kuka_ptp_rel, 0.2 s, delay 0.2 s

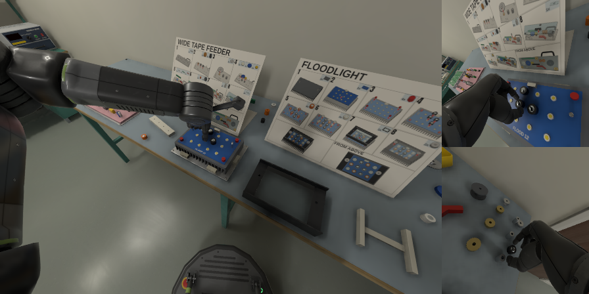R joints 116 123 -89 50 -134 69 -133, -77 -906 23, 0 0 -100, -46 -89 0, 17, tips 15 23 124, 15 67 126, 6 43 74, -10 40 66, -21 39 60. L joints 123 27 -113 112 68 -79 106, 514 92 76, 0 0 -100, -95 -31 0, 11, tips 15 -26 124, 16 -61 126, 6 -45 62, -10 -43 56, -22 -42 51. Torso joints 193. Base. Head 4 42. Camera 147 3 452, 64 5 -77, 7 -100 -1

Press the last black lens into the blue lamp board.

R: PTP_REL {A1 0.03, A2 -0.01, A3 -0.06, A4 -0.10, A5 0.03, A6 -0.10, A7 -0.04}
R: GRIP(0.0)
R: SET_thumb({thumb_x 0.1, thumb_y 3.3, thumb_z 0.0})
R: SET_index({index_x 1.1, index_y -4.2, index_z 0.1})
L: PTP_REL {A1 1.79, A2 2.88, A3 1.01, A4 0.23, A5 1.50, A6 -0.31, A7 -3.78}
L: GRIP(27.4)
L: SET_thumb({thumb_x 0.0, thumb_y 6.3, thumb_z 0.3})
L: SET_index({index_x 0.0, index_y -9.3, index_z 0.4})
L: SET_middle({middle_x 0.0, middle_y 1.7, middle_z 3.8})
L: SET_ring({ring_x 0.1, ring_y 0.6, ring_z 3.1})
L: SET_little({little_x 0.3, little_y 1.1, little_z 3.7})
